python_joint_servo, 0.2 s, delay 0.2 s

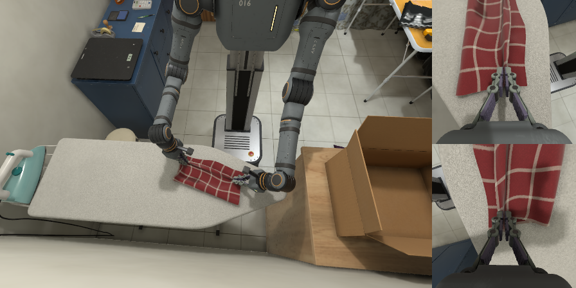R joints 7 19 92 32 -95 109, 479 -267 901, 8 23 -97, 96 -29 1, 2. L joints 42 -9 35 35 -86 75, 553 -24 903, -19 -64 -74, -96 28 -1, 2. Torso joints 851. Camera 794 -70 1763, -43 -6 -90, -7 100 -3
right.servo_j([0.129, 0.331, 1.611, 0.566, -1.650, 1.911])
right.gripper.move(0.002)
left.servo_j([0.733, -0.161, 0.604, 0.605, -1.498, 1.301])
left.gripper.move(0.002)
torso.move(0.851)

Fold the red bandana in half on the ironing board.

right.servo_j([0.131, 0.327, 1.599, 0.556, -1.649, 1.906])
left.servo_j([0.744, -0.160, 0.579, 0.597, -1.483, 1.299])
left.gripper.move(0.001)
